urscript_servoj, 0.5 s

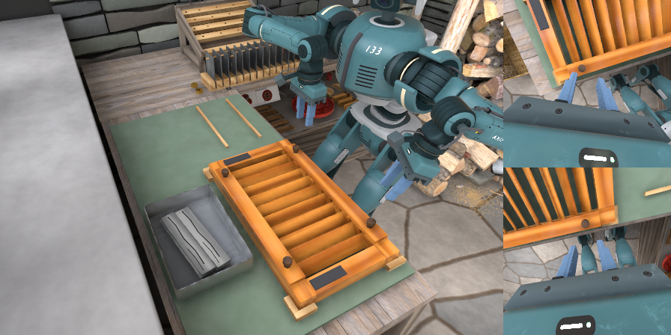R joints 103 4 -86 98 -76 93 -86, 347 69 985, 0 0 -100, 0 -100 0, 36. L joints 127 101 -105 123 98 -92 -5, 343 409 987, 29 -17 -94, -49 -87 0, 36. Torso joints 323. Base. Camera 883 771 1544, -34 -67 -66, -89 46 0
servoj([1.8047, 0.0722, -1.4957, 1.7088, -1.3296, 1.6244, -1.4934]) # right
rq_move(171) # right
servoj([2.2174, 1.7656, -1.8267, 2.1401, 1.7160, -1.6138, -0.0911]) # left
rq_move(171) # left
set_torso([0.323])
set_base([0.000, 0.000, 0.0000])

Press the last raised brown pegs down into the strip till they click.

servoj([1.8511, 0.0616, -1.4471, 1.6970, -1.2724, 1.6739, -1.4777]) # right
servoj([2.3196, 1.7527, -1.8138, 2.1274, 1.7674, -1.7180, -0.0692]) # left
set_base([0.000, 0.000, -0.0001])
